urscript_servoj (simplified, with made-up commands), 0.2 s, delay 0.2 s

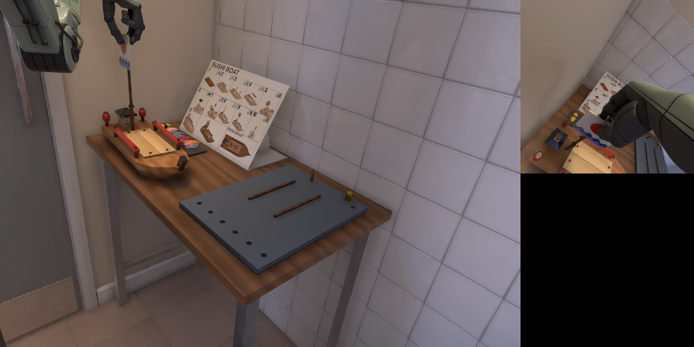R joints -80 33 99 -36 -107 43, 296 584 1194, 5 1 -100, 95 31 5, 11, tips 20 40 148, 31 70 150, 9 70 150, -13 52 68. Torso joints 820. Base. Camera 230 -644 1372, 38 80 -46, 92 -37 10
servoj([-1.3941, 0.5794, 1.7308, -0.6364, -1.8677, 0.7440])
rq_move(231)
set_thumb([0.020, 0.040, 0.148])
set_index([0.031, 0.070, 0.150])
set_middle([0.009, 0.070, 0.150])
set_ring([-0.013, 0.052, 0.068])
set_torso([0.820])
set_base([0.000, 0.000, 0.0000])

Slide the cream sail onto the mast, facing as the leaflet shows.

servoj([-1.3923, 0.5690, 1.7215, -0.6310, -1.8511, 0.7566])
rq_move(255)
set_thumb([0.021, 0.048, 0.146])
set_index([0.030, 0.066, 0.149])
set_middle([0.008, 0.067, 0.149])
set_base([0.000, 0.000, 0.0002])
